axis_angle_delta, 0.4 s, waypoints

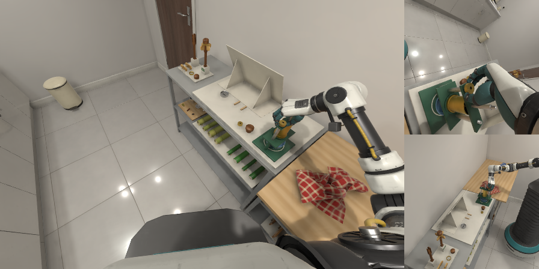R 465 -389 220, 22 -10 -97, 41 91 0, 25, tips 15 27 125, 24 67 126, 7 67 127, -10 40 66, -22 39 59. Base. Camera 70 -12 705, 60 -6 -79, -10 -99 0

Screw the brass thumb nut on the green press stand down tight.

position: 0.0 -0.2 -0.1; rotation: 0.03 0.05 -1.00 2.5; gripper: 0.7; thumb: 0.4 3.4 -1.6; index: -0.3 -1.6 -0.7; middle: -0.1 -1.6 -0.9; ring: 0.0 0.0 -0.5; little: 0.1 0.0 -0.3
